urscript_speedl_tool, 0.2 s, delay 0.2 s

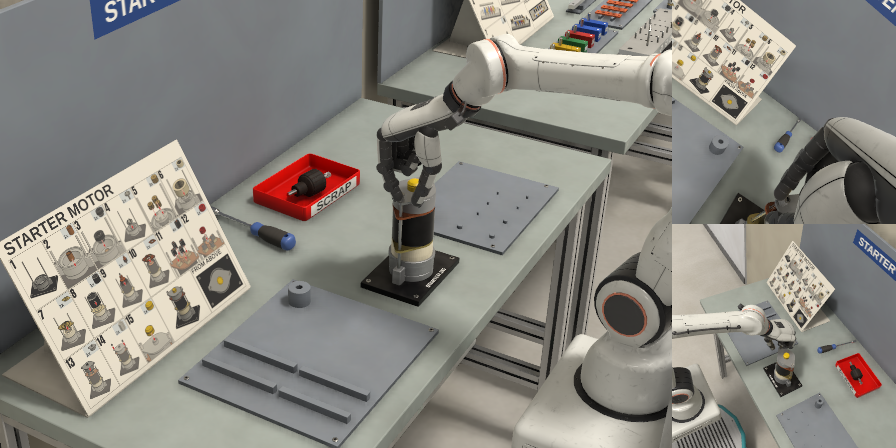R 123 901 1606, -1 100 0, -86 0 51, 4, tips 21 47 177, 23 84 178, 9 61 105, -14 57 93, -31 56 84. Base. Camera 1109, 0 51 86, 100 0 0

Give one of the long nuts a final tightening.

speedl(in_tool([-0.047, -0.004, 0.000, 0.00, 0.00, 0.00]), a=5)
rq_move(244)
set_thumb([0.000, 0.000, 0.000])
set_index([0.000, 0.000, 0.000])
set_middle([0.000, 0.000, 0.000])
set_ring([0.000, 0.000, 0.000])
set_little([0.000, 0.000, 0.000])
set_base([0.000, -0.003, -0.01])
